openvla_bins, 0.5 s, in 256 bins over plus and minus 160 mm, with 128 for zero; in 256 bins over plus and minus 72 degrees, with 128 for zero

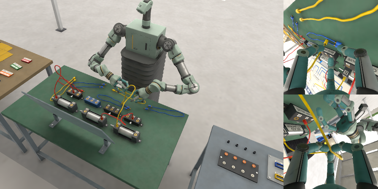R -110 -35 1466, 78 62 -7, 56 -74 -37, 8, tips 0 -12 132, 10 5 132, -11 6 133. L -64 38 1566, -72 43 54, 68 58 45, 40, tips 0 28 147, 24 -14 147, -24 -14 147. Base. Camera 1234, 6 -70 -71

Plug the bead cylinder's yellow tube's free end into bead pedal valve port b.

128 128 128 128 128 128 0 128 128 128 128 128 128 128 128 128 133 123 124 128 130 124 72 128 128 128 128 128 128 128 128 128 128 128 128
